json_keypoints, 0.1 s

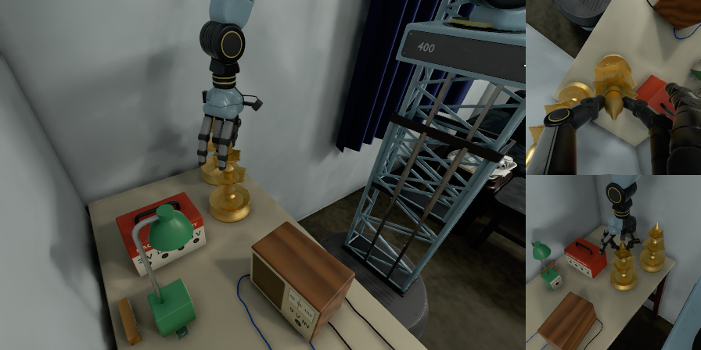R 522 -367 1022, 0 0 -100, 85 53 0, 24, tips 0 -24 175, 30 95 176, 0 23 178, -30 95 176. Camera 862 206 1415, -51 -61 -61, -78 62 4
{"arm": {"points": [521.6, -366.9, 1141.7, 503.5, -378.5, 1021.6, 540.9, -355.1, 1021.8], "thumb": [0.0, -24.5, 175.4], "index": [30.3, 94.6, 176.0], "middle": [0.0, 23.0, 178.2], "ring": [-30.3, 95.1, 175.6]}}

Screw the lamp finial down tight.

{"arm": {"points": [522.3, -369.3, 1143.1, 508.3, -370.5, 1023.0, 537.3, -368.0, 1023.1], "thumb": [0.0, -15.6, 172.4], "middle": [0.0, 7.2, 172.4], "ring": [-30.3, 96.1, 175.4]}}
